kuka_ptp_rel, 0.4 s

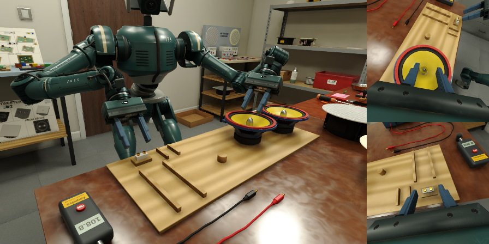R joints 48 55 -51 118 38 -68 -134, 544 -224 66, 72 13 -68, 18 -98 0, 53. L joints 56 32 -30 83 -100 89 -38, 575 156 122, 22 -63 -74, -94 -33 0, 42. Torso joints 242. Base. Camera 1054 -372 332, -81 46 -37, 48 88 4

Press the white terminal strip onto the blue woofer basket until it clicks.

R: PTP_REL {A1 -0.90, A2 -1.93, A3 -1.22, A4 -2.78, A5 -2.25, A6 1.89, A7 -0.15}
L: PTP_REL {A1 -1.33, A2 -0.62, A3 -0.74, A4 -0.93, A5 -0.88, A6 -1.83, A7 -1.29}
